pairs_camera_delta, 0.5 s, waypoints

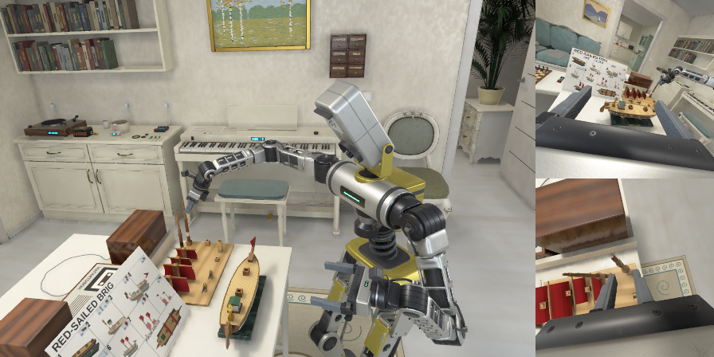R -336 127 1591, -46 77 45, 16 -43 89, 29. L 137 258 919, -90 -7 42, 40 -51 76, 110. Base. Camera 1725, -4 -91 -42

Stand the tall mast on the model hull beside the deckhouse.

R: position x=-20 y=+32 z=+18 rotation rx=-0.5 ry=+0.1 rz=-0.1 | L: position x=+0 y=+0 z=+0 | base forward=+0 left=+0 turn_left=+0.0
